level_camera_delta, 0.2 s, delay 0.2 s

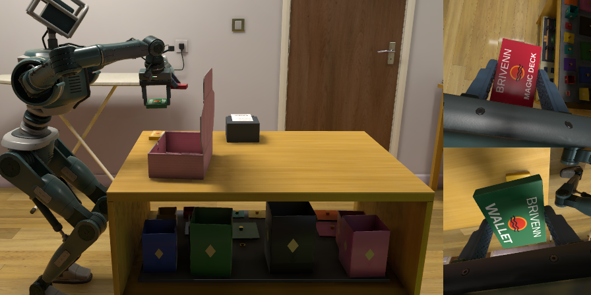R -234 338 1672, -1 97 23, -100 1 -7, 72. L -202 338 2079, 63 77 -4, -8 1 -100, 56. Base. Camera 483, 0 29 96, 100 0 0

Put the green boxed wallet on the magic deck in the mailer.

R500500499500500500496 L500500499500500500497 B501484501
